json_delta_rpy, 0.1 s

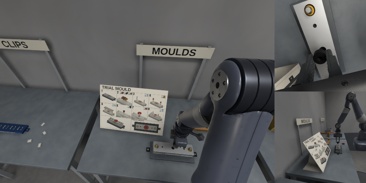R 372 45 110, 0 0 -100, -99 -13 0, 25. Base. Camera 20 173 796, 70 17 -69, 24 -97 0

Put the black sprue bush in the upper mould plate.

{"arm": {"position": {"x": -0.7, "y": 0.8, "z": -2.4}, "rotation": {"roll": -0.3, "pitch": -0.2, "yaw": 0.0}, "grip": 0.00}}
